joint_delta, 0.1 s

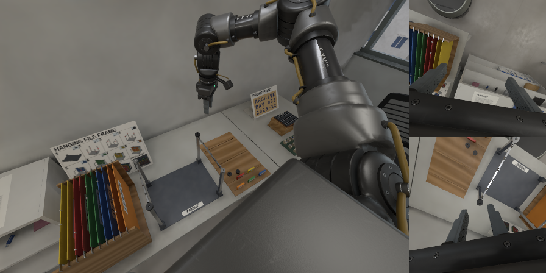R joints 121 43 -130 93 -72 21 103, 544 -405 459, 0 -1 -100, -54 84 -1, 36. L joints -25 127 28 120 -70 27 142, 409 442 535, 0 0 -100, 0 100 0, 110. Torso joints 937. Base. Head -38 47. Camera 113 -49 874, 54 -42 -73, -62 -79 0

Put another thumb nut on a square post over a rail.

R491567483589524440375500 L499500499498500500498500
